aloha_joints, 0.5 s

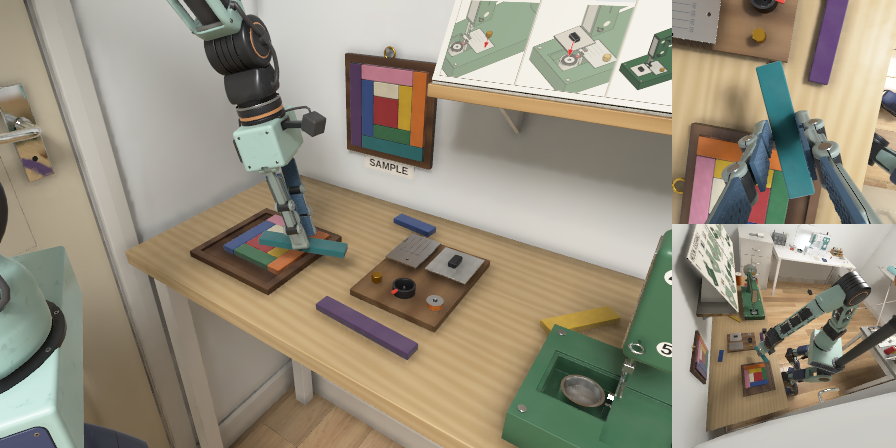R joints -47 24 -15 122 -14 31 83, 413 182 862, 18 -15 -97, -62 -79 0, 27. Torso joints 310. Base. Camera 202 -432 1248, 35 79 -51, 91 -42 -3
[-0.816, 0.416, -0.256, 2.134, -0.241, 0.544, 1.452, 0.19, 0.310, 0.000, 0.000, 0.000]

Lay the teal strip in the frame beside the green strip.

[-1.144, 0.506, -0.327, 2.099, -0.185, 0.643, 2.014, 0.15, 0.310, 0.000, 0.000, 0.000]
